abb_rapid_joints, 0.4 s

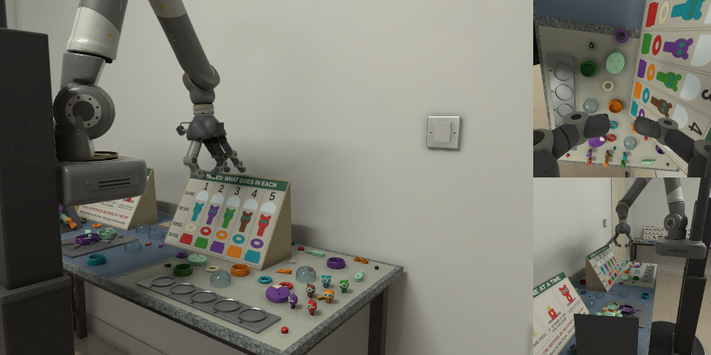R joints 29 8 37 136 -27 45 -1, 415 15 258, 1 -8 -100, 99 15 0, 26, tips 0 -26 158, 30 123 159, 0 24 160, -30 122 159. Torso joints 855. Base. Camera -376 -929 441, 73 67 -15, 67 -74 1
MoveAbsJ [29.5,7.9,37.1,135.9,-26.8,45.0,-1.3], vmax, fine, tool0;
g_MoveTo 26.3;
Set_thumb [0.0,-25.8,157.6];
Set_index [30.3,122.7,158.8];
Set_middle [0.0,23.8,160.0];
Set_ring [-30.3,122.3,159.2];
Set_torso [854.9];
Set_base [0.0,0.0,0.0];

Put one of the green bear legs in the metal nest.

MoveAbsJ [32.1,8.7,29.2,134.4,-27.6,47.4,15.2], vmax, fine, tool0;
g_MoveTo 26.7;
Set_thumb [0.0,-26.0,157.6];
Set_index [30.3,125.1,156.5];
Set_middle [0.0,24.1,160.1];
Set_ring [-30.3,125.5,156.1];
